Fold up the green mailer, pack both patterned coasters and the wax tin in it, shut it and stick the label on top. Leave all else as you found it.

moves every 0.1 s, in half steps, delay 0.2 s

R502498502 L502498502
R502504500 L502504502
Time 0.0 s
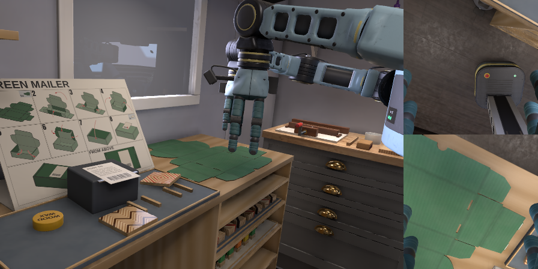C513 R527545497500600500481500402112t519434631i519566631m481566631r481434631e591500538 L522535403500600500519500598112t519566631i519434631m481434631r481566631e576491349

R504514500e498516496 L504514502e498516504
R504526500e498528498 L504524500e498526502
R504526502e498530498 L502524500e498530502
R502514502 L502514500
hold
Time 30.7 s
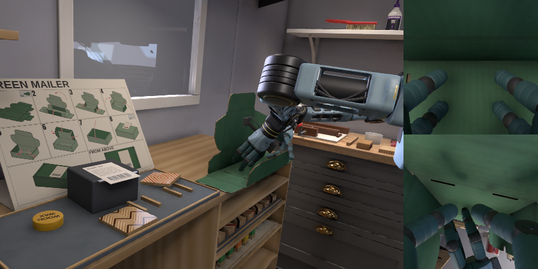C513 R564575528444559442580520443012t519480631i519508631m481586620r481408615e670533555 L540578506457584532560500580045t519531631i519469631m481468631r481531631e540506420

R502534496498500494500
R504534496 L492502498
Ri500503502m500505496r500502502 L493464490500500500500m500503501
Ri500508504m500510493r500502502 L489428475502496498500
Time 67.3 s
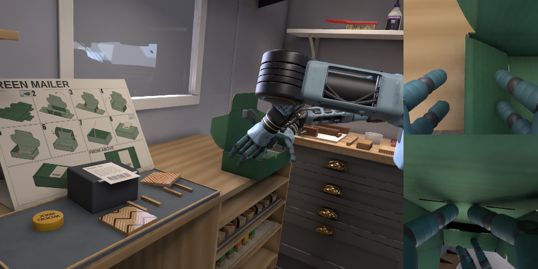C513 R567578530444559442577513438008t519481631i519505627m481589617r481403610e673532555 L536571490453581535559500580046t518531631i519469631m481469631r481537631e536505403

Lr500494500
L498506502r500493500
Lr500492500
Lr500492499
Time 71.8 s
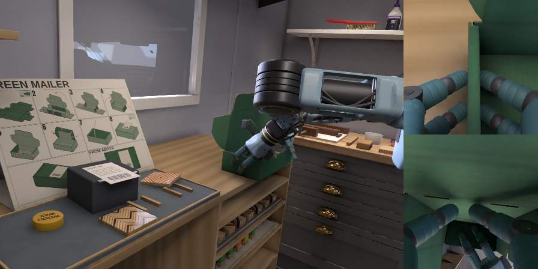C513 R567577530443559442577514438009t519481631i519506631m481594613r481410617e673531556 L534578491450578537560500580005t518513629i519491629m481491629r481514626e536509403

Lt500494499i500507498m500506499r500502502
hold
hold
Lt500494498
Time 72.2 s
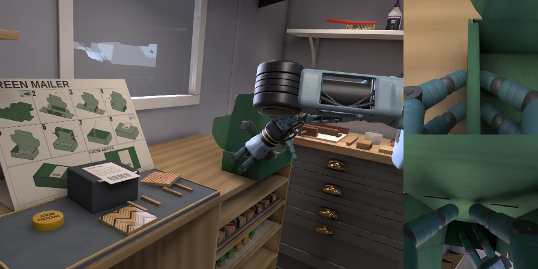C513 R567577530443559442577514438009t519481631i519506631m481594613r481410617e674531556 L534578491450579537560500580005t518512630i519491630m481491630r481517628e536509403

Lm500505498
L500500500
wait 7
Li500506498
Lt500497499i500503499m500502499
Lt500501500i500499500m500499500
L500500498t500503500i500498500m500498500r500503500
Lt500504500i500496500m500496500r500505500
Lt500508500i500489500m500488500r500508501
R502504496 Lt500508501i500489501m500489501r500505502
Li500491501m500491501r500501502
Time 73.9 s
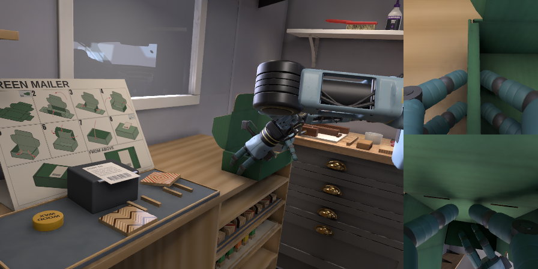C513 R567577530443559442577514438009t519481631i519506631m481594613r481410617e674531556 L534578491451579537560500580010t518515630i519489630m481489630r481519629e536509403

Li500495501r500500502
L500496500
L500490500m500498500r500501501
L498470500498500498500i500499500r500502501
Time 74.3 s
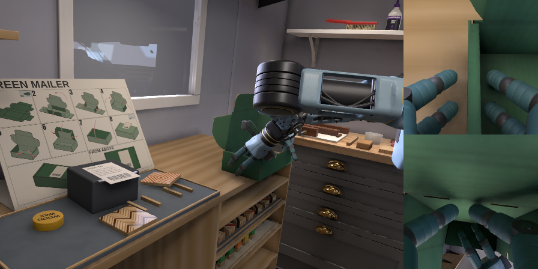C513 R567577530443559442577514438009t519481631i519506631m481594613r481410617e674531556 L534578491451579537560500580028t518523631i519478631m481478631r481522630e536509403

L498446500496500496500r500501500
L498426500496500494500
L498414498494500492500
L493428490496500492500
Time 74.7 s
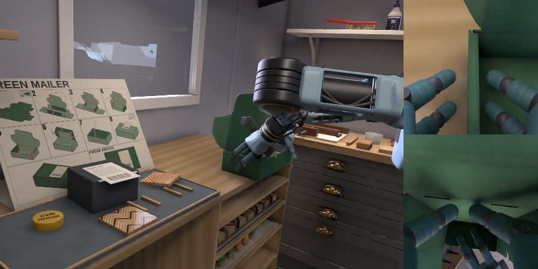C513 R567577530443559442577514438009t519481631i519506631m481594613r481411617e674531556 L534572491452580536560500580029t518523631i519477631m481477631r481523631e536506401

L485456479496500494500
L483490477
L487516483
L496530492
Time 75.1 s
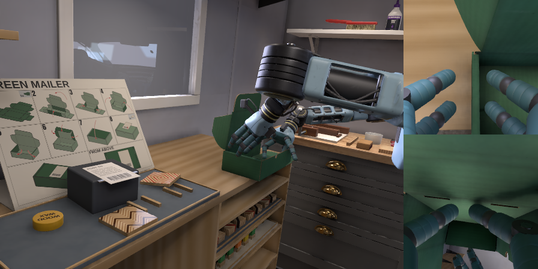C513 R567577530443559442577514438009t519481631i519506631m481594613r481411617e674531556 L532562489455583534560500580029t518523631i519477631m481477631r481523631e536502397

L500532498
L502526498
Ri500502500m500496503r500496496
Rr500494494 L496494498r500496500
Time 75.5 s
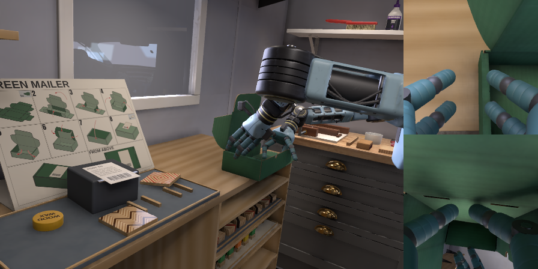C513 R568577530443559442577514438009t519481631i519506631m481594613r481411617e673531555 L532565488455583534560499580029t518523631i519477631m481477631r481525631e536504397

Rm500496503r500493493 L500460500r500494500e502480498
Ri500504501m500496503r500496497 L519446519510500491500e504474504
Ri500506502m500496503r500498499 L547452548523502477500r500492499
Ri500509503m500497502r500501501 L570472574536502464500r500498499
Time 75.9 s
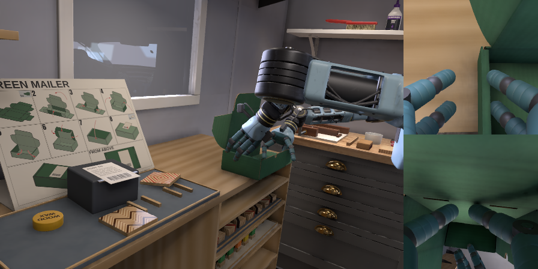C513 R567577530444559442578513438009t519481631i519506630m481590616r481408614e673531556 L531564488455583533560500580029t518523631i519477631m481477631r481528632e536503397

L579486590542502458500
L565516585538502462500r500502500
L538552570527502473500
L513578547517502485500
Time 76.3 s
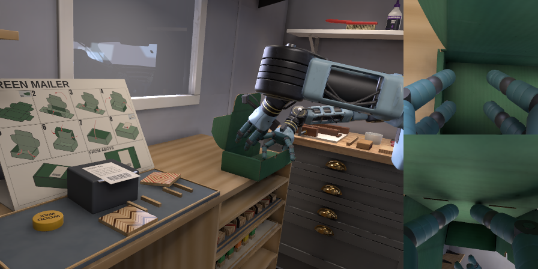C513 R567577530444559442578513438011t519481631i519508631m481587618r481407614e673532556 L541558499470583548558476578030t518523631i519477631m481477631r481522631e536503400

L498584528
Ri500500501m500505497 L495574512
L496560504
Rm500505497 L500548500
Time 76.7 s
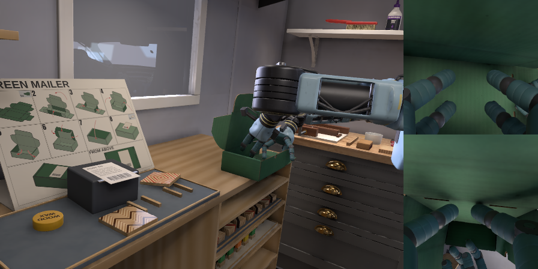C513 R567577530444559442578513438011t519481631i519508631m481587618r481407615e673532556 L546568509481579558555460574030t518523631i519477631m481477631r481523631e536511405

Ri500501501m500503497 L500542498500500500500e502516508
R511492509i500503501m500498501 L500532498
R527474527i500504502m500499501 L502526498m500498502
R543458546i500503501m500496503r500501501 Lm500493504
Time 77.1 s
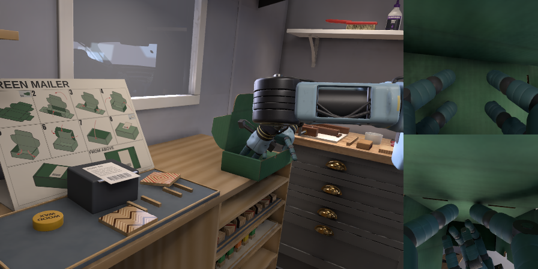C513 R568577530444559442578513438010t519481631i519507631m481593614r481407614e673531556 L545577510480579558555460573030t518523631i519477631m481479629r481523631e536516406

R551448553i500500499m500499500 Lm500487506
R540458540m500501500 Lm500482507
Lm500479507
Ri500499500 Lm500476507
